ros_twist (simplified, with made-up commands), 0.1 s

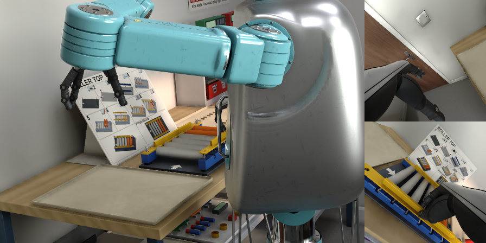R 194 -513 89, 4 -2 -100, 93 -36 4, 3, tips 14 40 124, 21 58 125, 4 59 125. L 412 89 336, 0 0 -100, -100 0 0, 96, tips 15 12 123, 21 -106 124, 4 -106 125. Base. Camera -1 1318 623, 18 -95 -26, -98 -16 -8

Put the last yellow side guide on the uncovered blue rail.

right_twist: {linear: {x: 0.001, y: 0.002, z: -0.007}, angular: {x: 0.00, y: 0.00, z: 0.00}}
right_gripper: {position: 0.000}
right_thumb: {thumb_x: 0.000, thumb_y: 0.000, thumb_z: 0.000}
right_index: {index_x: 0.000, index_y: 0.000, index_z: 0.000}
right_middle: {middle_x: 0.000, middle_y: 0.000, middle_z: 0.000}
left_twist: {linear: {x: 0.000, y: 0.000, z: 0.000}, angular: {x: 0.00, y: 0.00, z: 0.00}}
left_gripper: {position: 0.096}
left_thumb: {thumb_x: 0.000, thumb_y: 0.000, thumb_z: 0.000}
left_index: {index_x: 0.000, index_y: 0.000, index_z: 0.000}
left_middle: {middle_x: 0.000, middle_y: 0.000, middle_z: 0.000}
cmd_vel: {linear: {x: 0.000, y: 0.000}, angular: {z: 0.00}}
